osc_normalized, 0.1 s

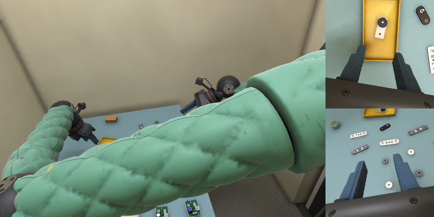R 599 389 185, 13 82 -55, 99 -16 -1, 42. L 633 792 116, 27 -19 -94, -59 -81 0, 44. Camera -134 554 778, 80 -9 -59, -18 -98 -9

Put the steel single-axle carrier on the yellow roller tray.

[-0.001, 0.005, -0.001, 0.000, 0.000, 0.001, 0.23, -0.003, 0.004, 0.002, 0.000, 0.000, 0.001, 0.21]
